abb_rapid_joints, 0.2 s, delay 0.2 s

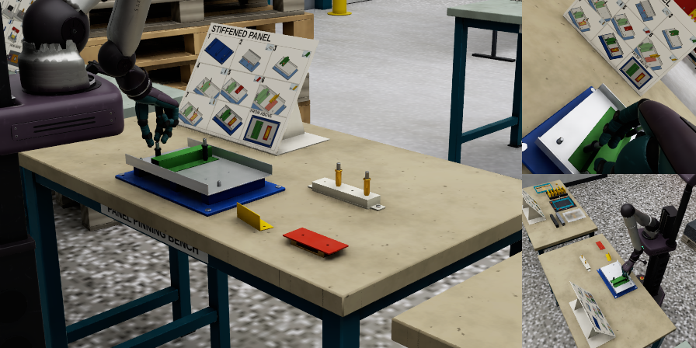R joints -14 49 27 139 28 -49 -26, 330 217 104, 2 1 -100, 91 41 2, 17, tips 15 30 124, 23 60 123, 6 64 125, -10 40 66, -22 39 60. Torso joints 851. Camera -415 -1499 653, 48 81 -32, 86 -51 -2
MoveAbsJ [-14.4,49.1,27.4,138.5,28.5,-49.1,-25.7], vmax, fine, tool0;
g_MoveTo 16.8;
Set_thumb [15.3,29.8,124.4];
Set_index [23.0,59.5,123.1];
Set_middle [6.1,63.6,125.4];
Set_ring [-9.7,40.1,66.0];
Set_little [-21.7,38.9,59.6];
Set_torso [851.4];

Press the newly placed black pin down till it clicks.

MoveAbsJ [-14.5,46.7,27.6,138.6,31.2,-45.5,-26.8], vmax, fine, tool0;
g_MoveTo 22.6;
Set_thumb [15.4,29.8,124.5];
Set_index [24.7,72.3,127.2];
Set_ring [-9.7,40.1,65.6];
Set_little [-21.5,38.9,59.7];
